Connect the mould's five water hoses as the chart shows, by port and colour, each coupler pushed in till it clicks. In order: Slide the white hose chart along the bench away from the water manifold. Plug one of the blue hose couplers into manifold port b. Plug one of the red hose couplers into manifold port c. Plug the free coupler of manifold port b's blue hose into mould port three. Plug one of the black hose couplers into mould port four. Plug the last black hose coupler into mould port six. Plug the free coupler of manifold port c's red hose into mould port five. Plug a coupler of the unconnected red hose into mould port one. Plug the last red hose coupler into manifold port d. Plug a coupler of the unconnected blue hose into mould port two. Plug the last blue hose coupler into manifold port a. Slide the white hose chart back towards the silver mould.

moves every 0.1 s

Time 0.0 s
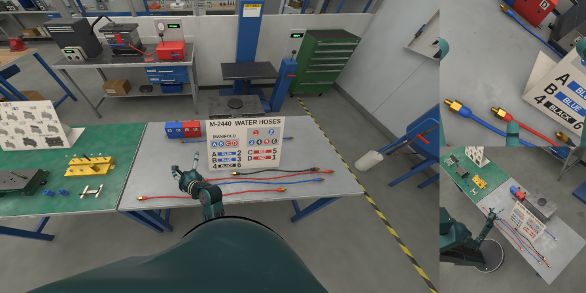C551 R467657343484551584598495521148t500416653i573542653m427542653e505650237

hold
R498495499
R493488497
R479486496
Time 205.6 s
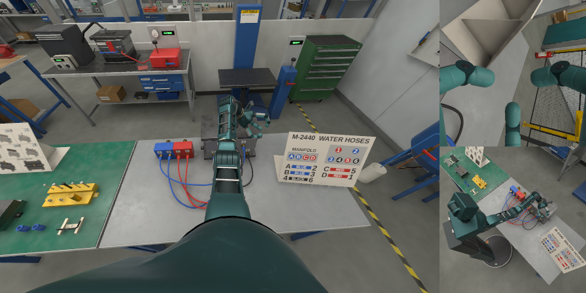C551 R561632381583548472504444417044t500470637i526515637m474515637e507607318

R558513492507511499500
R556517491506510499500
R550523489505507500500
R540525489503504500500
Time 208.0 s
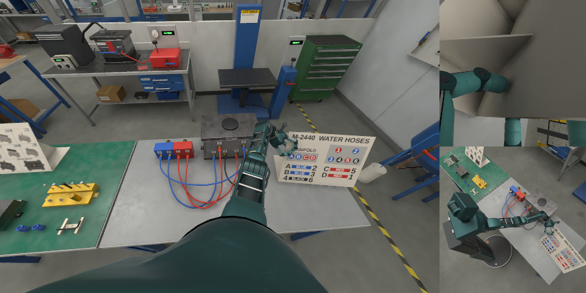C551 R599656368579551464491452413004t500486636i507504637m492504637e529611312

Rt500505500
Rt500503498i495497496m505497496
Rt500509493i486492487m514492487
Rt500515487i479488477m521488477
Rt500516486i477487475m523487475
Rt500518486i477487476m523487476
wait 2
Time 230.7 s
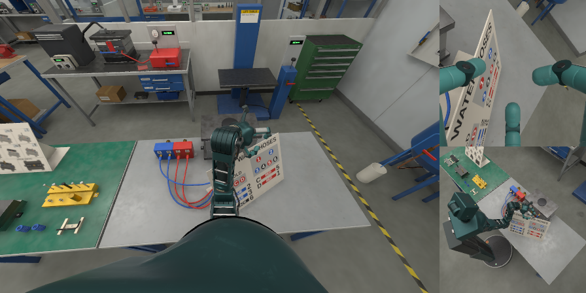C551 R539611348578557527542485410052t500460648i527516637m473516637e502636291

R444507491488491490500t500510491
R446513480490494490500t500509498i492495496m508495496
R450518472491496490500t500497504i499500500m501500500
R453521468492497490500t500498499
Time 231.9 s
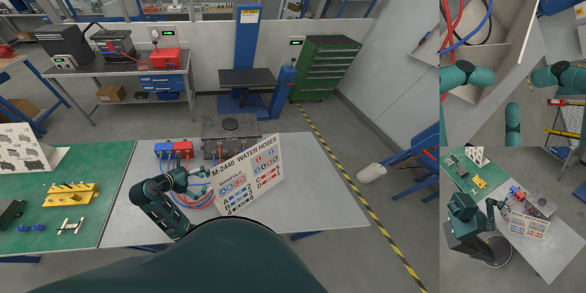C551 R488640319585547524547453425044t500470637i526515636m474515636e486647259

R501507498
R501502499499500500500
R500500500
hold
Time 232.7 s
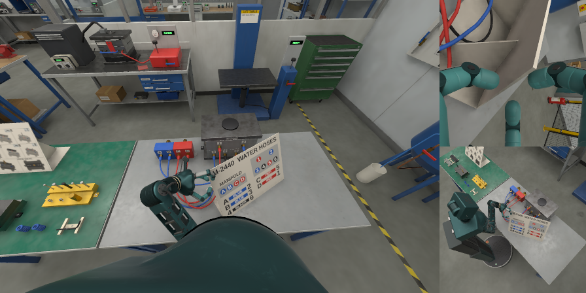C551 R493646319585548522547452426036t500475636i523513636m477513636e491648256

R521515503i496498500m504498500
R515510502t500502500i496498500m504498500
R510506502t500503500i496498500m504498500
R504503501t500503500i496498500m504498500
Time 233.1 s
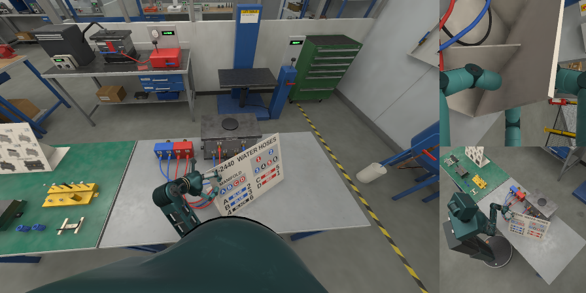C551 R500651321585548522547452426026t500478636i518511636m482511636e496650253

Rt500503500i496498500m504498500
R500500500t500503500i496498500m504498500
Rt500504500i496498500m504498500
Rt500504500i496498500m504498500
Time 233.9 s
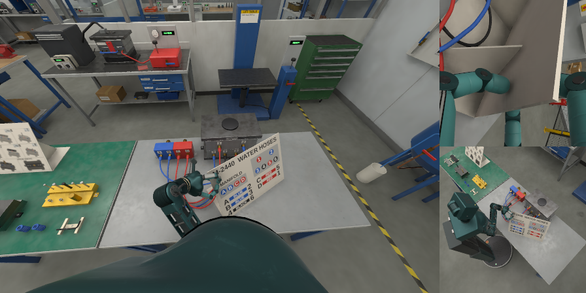C551 R500651321585548523547452426007t500488636i510506637m490506637e497650252

Rt500505500i496498500m505497500
Rt500499500i501500500m505497499
Rt500503498i496498497m505497496
Rt500511491i487492488m514492487
Rt500517486i480488480m520488478
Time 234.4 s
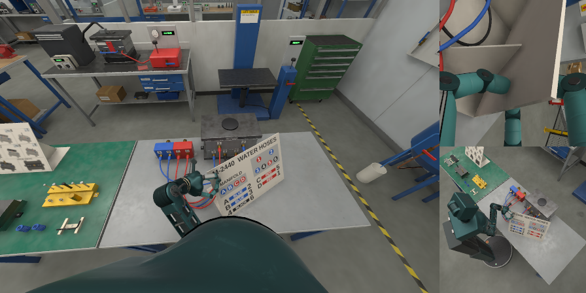C551 R500651321585548522547452426001t500488637i507504635m493504636e496650252

Rt500519484i479488478m522487476
Ri480488479m521488477
R498500501
R494500502m521488478
R489499503500499500500
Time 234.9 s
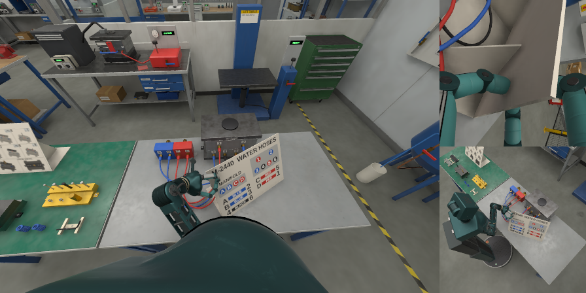C551 R499651321585548523547452426001t500488637i506504635m494504636e496650253

R484499505500498500500
R479499507500498501500
R476499508501498501500
R475500509
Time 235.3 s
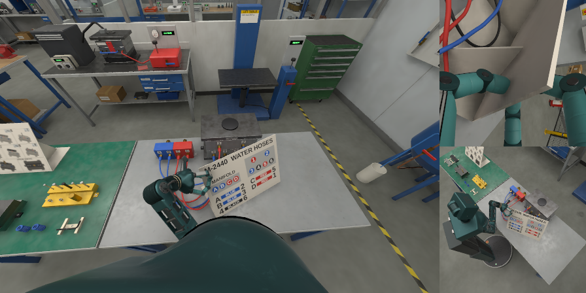C551 R491650324584548524548452427001t500488637i506504635m494503636e491648257

R476500511500498500500
R478501511i480488479m520488480
R483501509
R489502507
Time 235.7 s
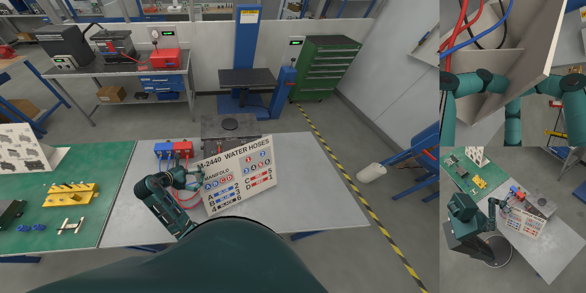C551 R483650328584547525548452427001t500488637i506504635m494503636e485647262

R496502502
R501503497
R506502492500500501500
R510502488
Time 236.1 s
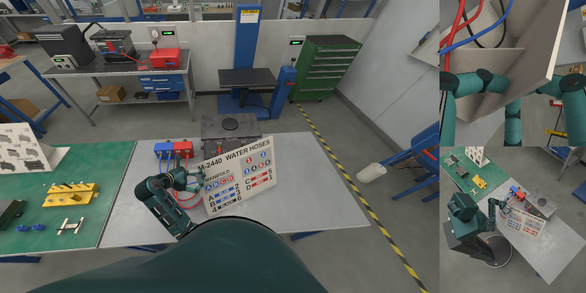C551 R485650325584548524548452427001t500488637i506503635m494503636e486647260

R513500485500500500500t500520482m519488480
R514499484500501500500m519488480
R512500486i481488479m519488481
R510500488500501500500i481488479m519488481
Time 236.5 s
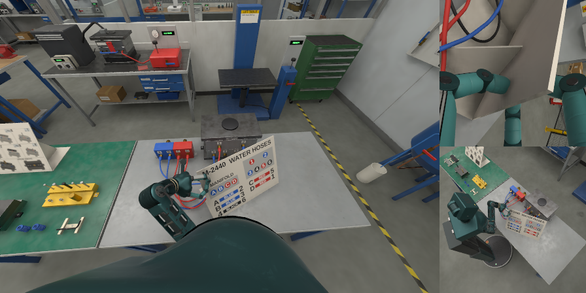C551 R490651319584548523548452426000t500488637i506503635m494503636e491649256

R506500493500501500500i481488479m519488481
Ri480488478m518488481
R499499500t500519484m521488477
hold
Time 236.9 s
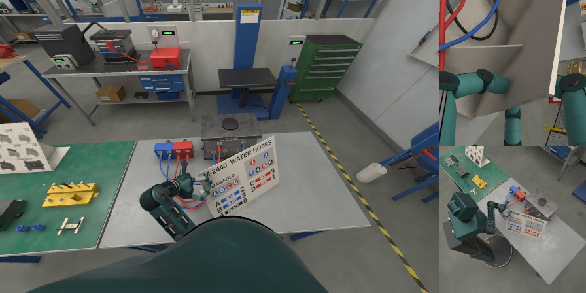C551 R491650318585548522547452426000t500488637i506503635m494503636e492649254

hold
R500500498500499500500
R501500497500498500500
R501500498
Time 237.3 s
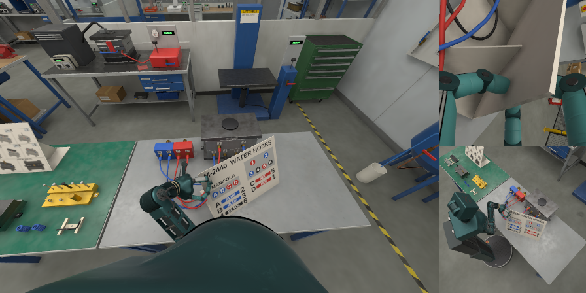C551 R491651317585548524548452427000t500488637i506503635m494503636e493649254

Rt500515489i484491485m516491484
Rt500505496i494496495m506496495
Rt500499500i501500500m500500501
Rt500499500m499501500
R500501500t500498500i502501500m498501500
R500501500500499500500t500498499i502501499m498501499
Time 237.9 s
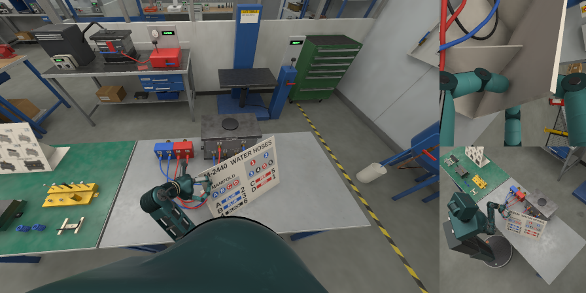C551 R491651317584548524548452427005t500486637i508504636m492504636e493649253

Rt500495499i506503500m494503499
Rt500490500i512507501m488507500
Rt500491500i512507501m488507500
Rt500495500m492505501
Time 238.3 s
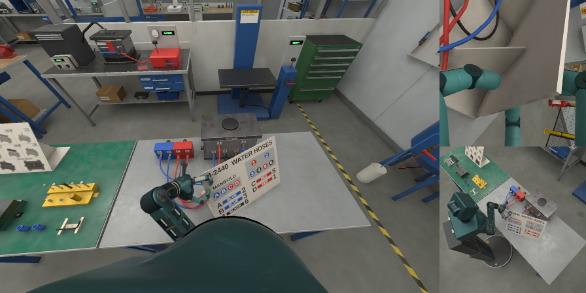C551 R491651317584548525549452427028t500476637i519511636m481511636e493649253

hold
hold
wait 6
R497497498
R492494496
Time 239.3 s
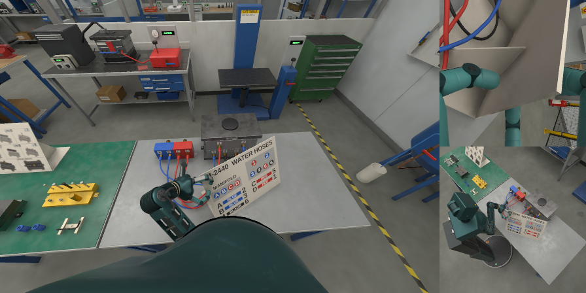C551 R491650317584548524549452427032t500475637i521512636m479512636e493649253

R482490494
R473486493
R462486496
R457489498
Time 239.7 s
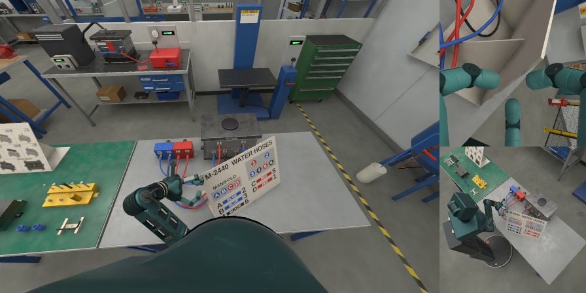C551 R479645315584548525549452427032t500475637i521512636m479512636e484647257

R472493499
R491497500
hold
hold
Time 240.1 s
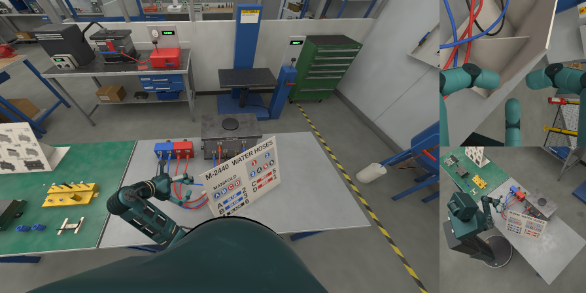C551 R472643315584548524548452427032t500475637i521512636m479512636e479645259

hold
R514504500500501500500
R528508501500502500500
R536510501500503500500
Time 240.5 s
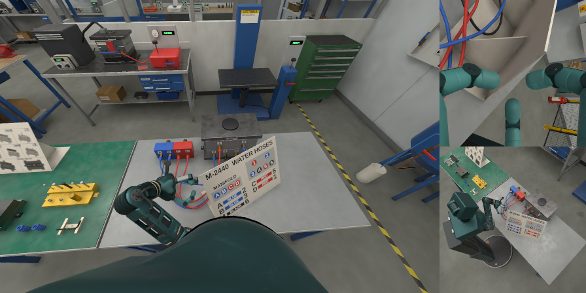C551 R479645315585548523547452426032t500475637i521512636m479512636e484647258

R536511501500503500500t500504500i498499500m502499500
R530511502t500507500i496498500m504497500
R522510504
R513508504t500504500i496498500m504497500
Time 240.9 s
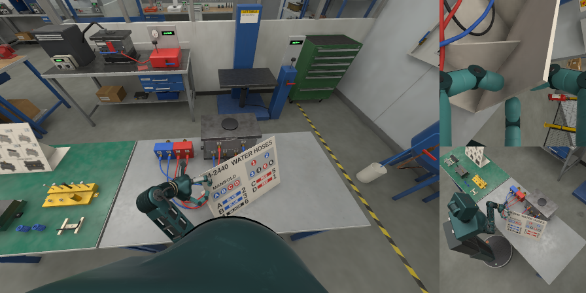C551 R491650316585548521545452425023t500481637i518511636m482510637e492649254

R507505502t500503500i496498500m504497500
Rt500503500i496498500m504497500
R501500500t500504500i496498500m505497500
Rt500504500i496498500m505497500
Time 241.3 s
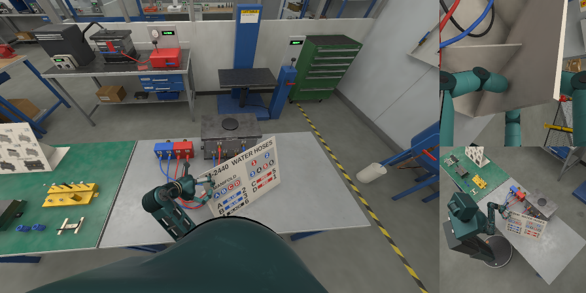C551 R493651316585548521545452425014t500485637i514508636m487507637e494649253

Rt500504500i496498500m505497500
Rt500505500i496498500m505497500
Rt500502500i496498500m505497499
Rt500499499i496497500m506497499
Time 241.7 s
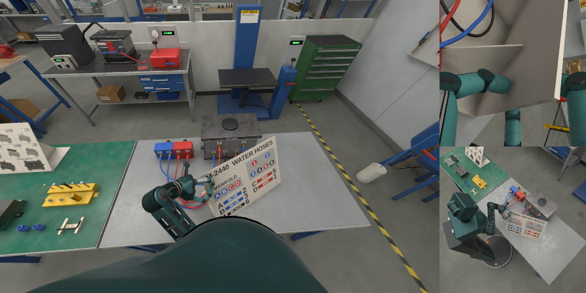C551 R493651316585548521545452425006t500489638i510506637m491505638e494649253

Rt500502499i499500500m504498498
Rt500509494i492495493m510494491
Rt500517488i485491485m517490482
Rt500520483i480488478m523486474
Rt500520483i481489480m522487476
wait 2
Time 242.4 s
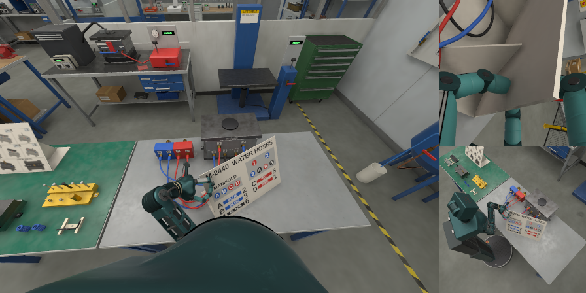C551 R493651316585548521545452425001t500489637i507504635m493504637e494649253

R496500504i481488480
R492499509501499501500
R487499515501498501500
R483499520500498500500
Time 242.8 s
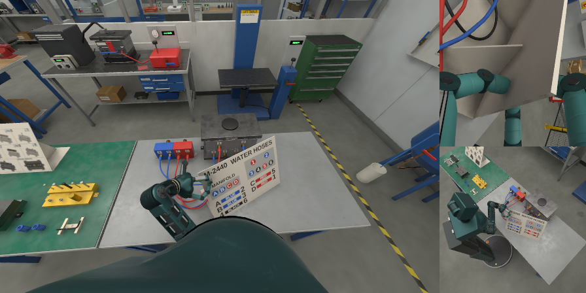C551 R490651320585548522546452425001t500489637i507504635m493504637e491649256

R481500522500498500500
R480501522
R480502522500498501500
R481502522
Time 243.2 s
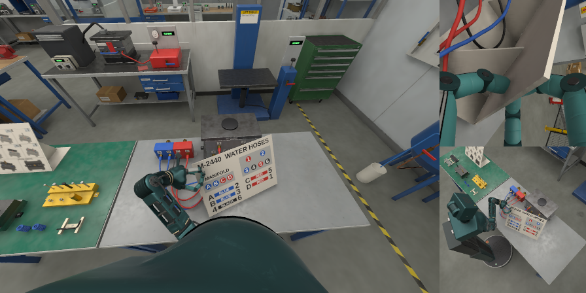C551 R483650329585548523547452426001t500488637i506504635m493504636e483646264

R485504517
R489505511
R494507505500497501500
R499507499500496500500
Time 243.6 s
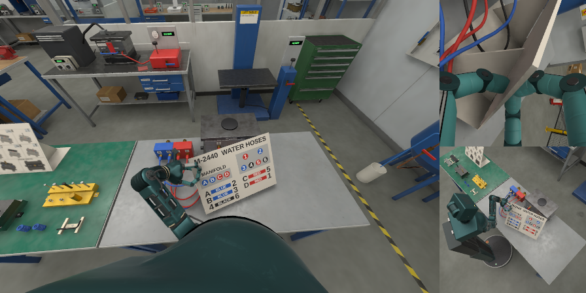C551 R479649333585548524548452426001t500488638i506503635m493504636e480644267

R506507492500495500500
R512506487500495500500
R516504484500495500500
R518502483500496500500
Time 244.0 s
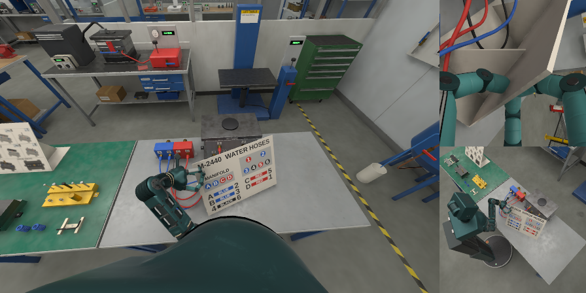C551 R485651327583548529552452429001t500488638i506504635m494503635e488648259

R518500483500497500500
R515500485
R509500491
R503500497500499500500
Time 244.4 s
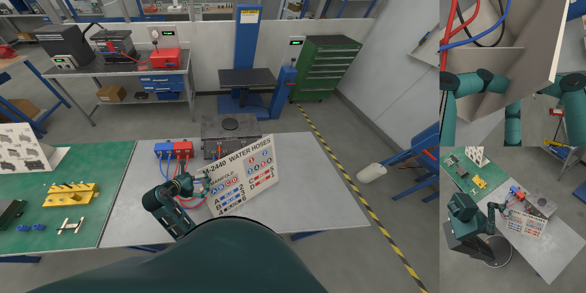C551 R490651321582548531554452430001t500488638i506503635m494503635e494649254

hold
hold
R502500499500501500500
R504500498500503500500
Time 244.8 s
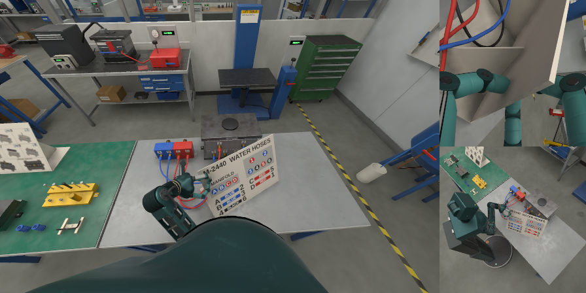C551 R491651321582548530553452430000t500488637i506503635m494503635e494649253

R504500498500504500500
R502501498500503500500t500516488i485491485m517490484
R501500499500502500500t500506496i494497495m506496495
Rt500499500i501500500m500500501
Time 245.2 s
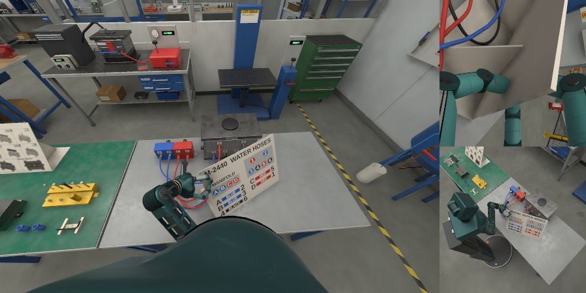C551 R492651320584548526550452428001t500488637i506503635m494503636e494649254

Rt500499500m499501500
Rt500498500i502501500m498501500
Rt500498500i502501500m498501499
Rt500494499i506503500m494503499
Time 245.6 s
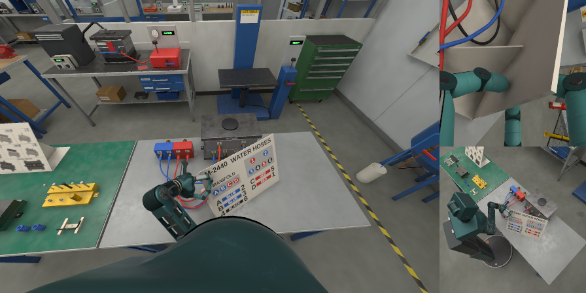C551 R492651320584548526550452428007t500485638i509505635m492505636e494649254

Rt500490499i512507501m488507500
Rt500491499i512507501m488507501
Rt500495500
hold
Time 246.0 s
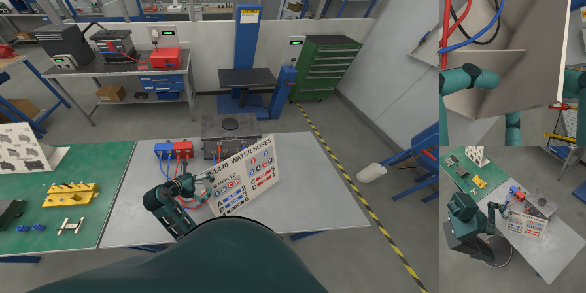C551 R492651320584548526550452428031t500475637i520512636m480512637e494649253

hold
hold
Rt500501499
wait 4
R498499498t500494500i505503500m495503500
R494496496t500491502i508504501m492504501
R485491494
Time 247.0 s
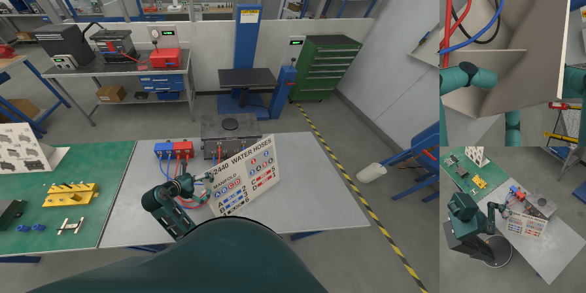C551 R491650319584548526550452428041t500471637i525515637m475514637e493649254

R476487493
R465486494501498497500
R457487496502496494500
R453489496502495493500
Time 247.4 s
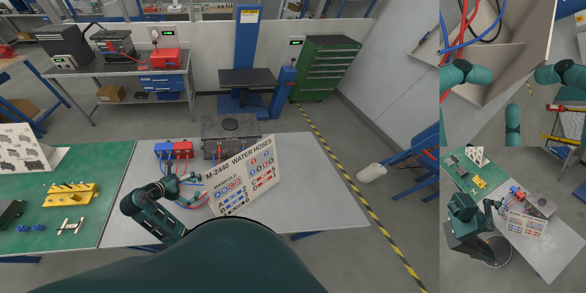C551 R477644317585544530550451429050t500467638i529517638m471517638e483647257

R455492496502494492500
R466495497502494493500
R478497498502495495500
R489498499
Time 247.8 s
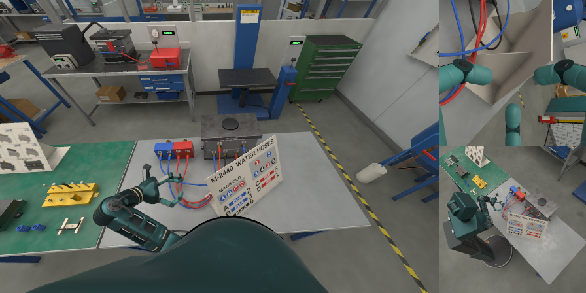C551 R462641316586534538551448431050t500467638i529517638m471517638e474644258

hold
hold
hold
hold
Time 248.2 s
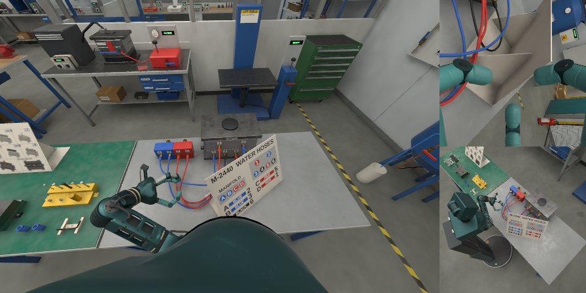C551 R461641315586534538551448431050t500467638i529517638m471517638e473644257

R515501496499500503500
R532503492498499505500
R543504488498500506500
R548504486497501507500t500503498i497498499m502499499
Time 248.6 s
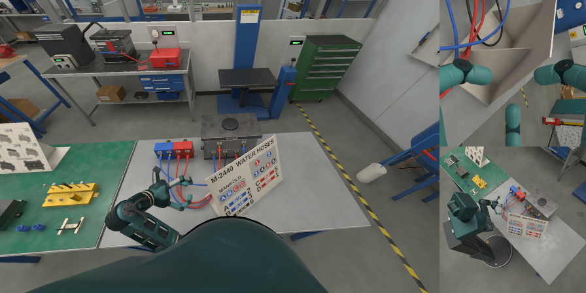C551 R474643312583541538555450433050t500467638i529517638m471517638e483647254

R547504489497503507500t500505498i495497499m504498499
R543505495498506505500
R537510502499507503500t500502500i496498500m504498500
R531515508500507501500i495497500m505497500
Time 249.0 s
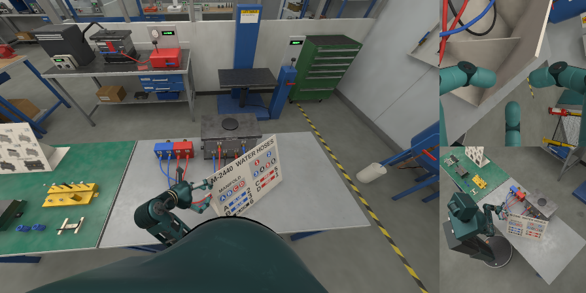C551 R492647310582548530554453430040t500472636i524514637m476514637e496650250

R525515509t500501500
R519511507t500505500i495497500m505497500
R512507504500500500500i495497500m505497500
R505503502t500504500i495497500m505497500
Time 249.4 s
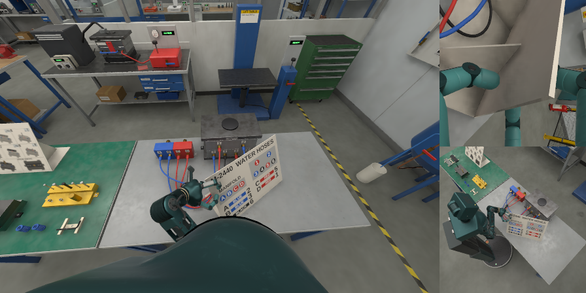C551 R499651313583548528551453429029t500475636i519511637m481511637e501650246

R501501500t500504500i495497500m505497500
Rt500504500i495497500m505497500
R500500500t500504500i495497500m505497500
Rt500504500i495497500m505497500
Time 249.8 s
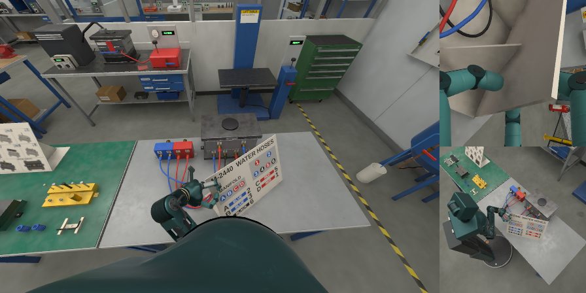C551 R500651313583548528552453429015t500481637i512507637m487507637e502650246

Rt500504500i495497500m505497500
Rt500505500i495497500m505497500
Rt500505500i495497499m505497499
Rt500505500i495497499m505497499
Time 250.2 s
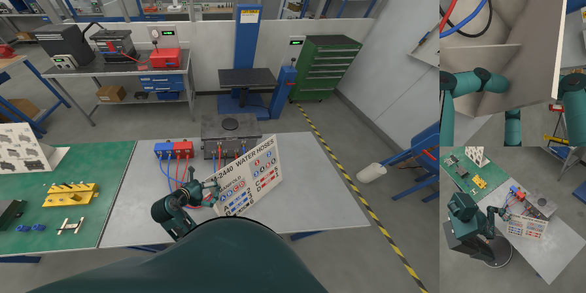C551 R500651313583548528552453429004t500486637i507504637m492504637e502650246

Rt500502499
Rt500506495i491495492m510494492
Rt500512490i482490482m518490482
Rt500517485i477487473m524486473
Rt500517486i478487475m522487475
Ri477487475m523487475
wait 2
R496499504
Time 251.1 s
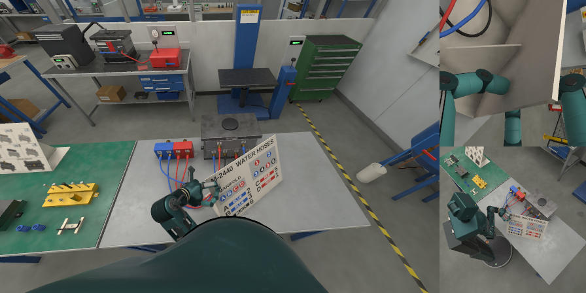C551 R500651313583548528551452429000t500488636i506503636m494503637e502650246

R491499509
R484499515500501500500
R479499519500502500500
R476499522
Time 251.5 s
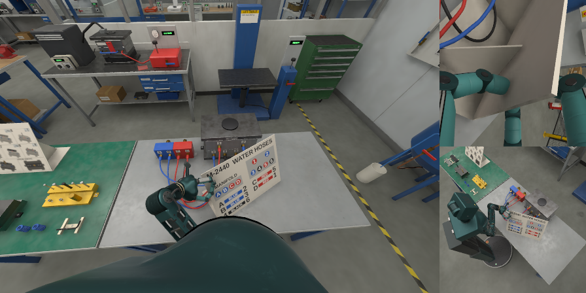C551 R495651317584548526550452428000t500488636i506503636m494503636e495650252

R475500524500501501500
R476501523500502501500
R479501521
R484502515
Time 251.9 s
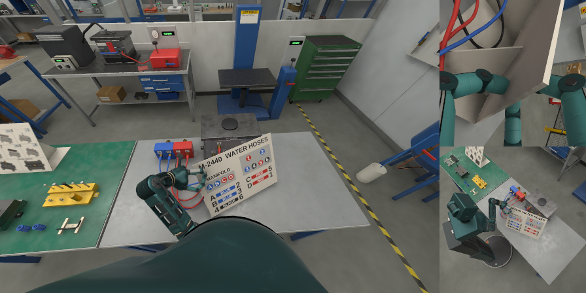C551 R485650327585547523547452426000t500488636i506503636m494503636e485647262

R490504508500499501500
R496505501
R502505494500498501500
R507505488500497501500
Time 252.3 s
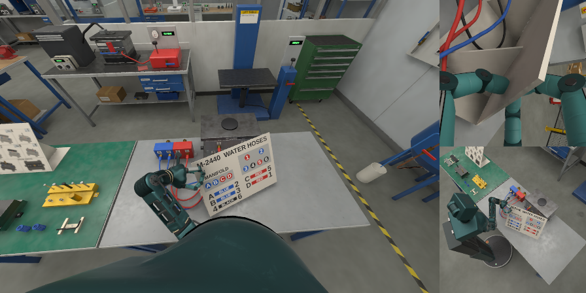C551 R484650328585548523547452426000t500487636i505503636m494503636e484646262

R511503484
R514501482500498500500
R515500482
R512499484
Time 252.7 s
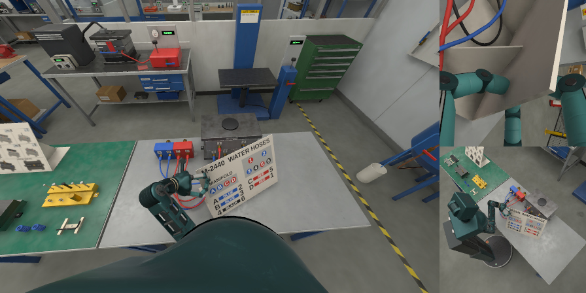C551 R490651321584548525549452427000t500488636i506503636m494503636e491649255

R508499488500499500500
R504500494
hold
Rt500518486
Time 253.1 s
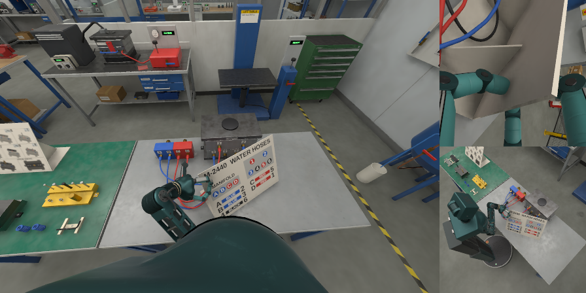C551 R492651317584548525549452427000t500488636i505503636m494503636e494649252

hold
hold
R501500498
R502500496500501500500
R502500496
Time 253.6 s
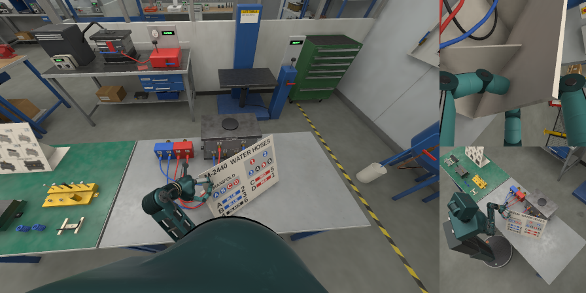C551 R493651316584548524548452427000t500488636i505503636m494503636e495649252

R502500498500501500500t500514489i482490482m518490482
R501500499t500505497i493496495m507496495
Rt500499500i500500501m499500500
Rt500498500i501501500
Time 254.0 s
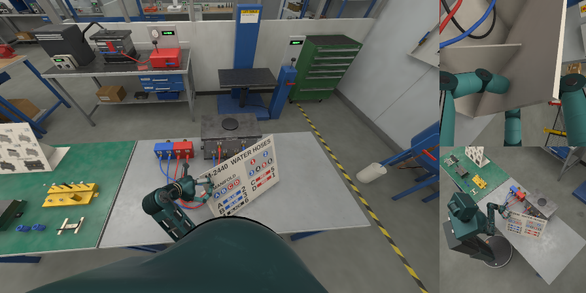C551 R493651316585548524548452426002t500486636i506504637m493504637e495649252

Rt500498500i502501500m499501500
Rt500498499i502501499m499501499
Rt500495499i506503499m495503499
Rt500490500i511506499m489507499
